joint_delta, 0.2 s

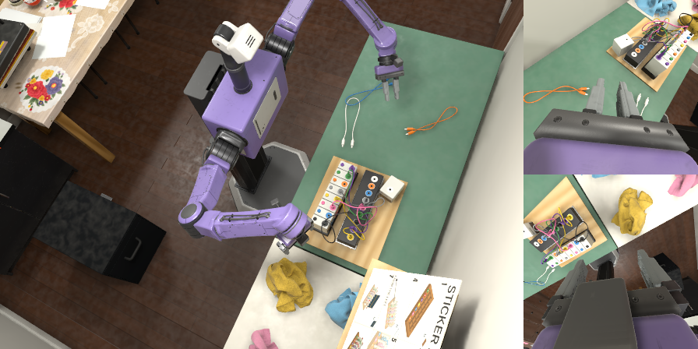R joints 154 67 52 91 -8 -146 101, 441 -420 1208, 0 0 -100, -36 -93 0, 94. L joints 164 46 1 114 17 -36 105, 526 243 1057, 41 -63 -66, -84 -54 0, 25. Torso joints 750. Base. Camera 660 -636 2490, -30 26 -92, 89 42 -17

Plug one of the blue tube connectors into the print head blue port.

L504500498486505464510500 B500500500
